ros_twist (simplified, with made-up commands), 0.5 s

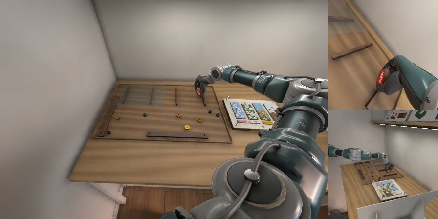R 483 -612 52, 0 0 -100, 95 -30 0, 27, tips 15 18 124, 15 76 125, 6 44 64, -10 41 57, -22 41 52. Base. Head -38 46. Camera 116 -56 561, 55 -42 -72, -61 -79 0

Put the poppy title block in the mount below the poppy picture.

twist: {linear: {x: -0.168, y: -0.067, z: 0.099}, angular: {x: 0.00, y: 0.00, z: -0.81}}
gripper: {position: 0.012}
thumb: {thumb_x: 0.000, thumb_y: 0.000, thumb_z: 0.000}
index: {index_x: 0.000, index_y: 0.000, index_z: 0.000}
middle: {middle_x: 0.000, middle_y: 0.002, middle_z: -0.003}
ring: {ring_x: -0.002, ring_y: 0.002, ring_z: -0.001}
little: {little_x: -0.001, little_y: 0.003, little_z: -0.002}
cmd_vel: {linear: {x: 0.000, y: 0.000}, angular: {z: 0.000}}
head: {pan: 0.00, tilt: 0.00}
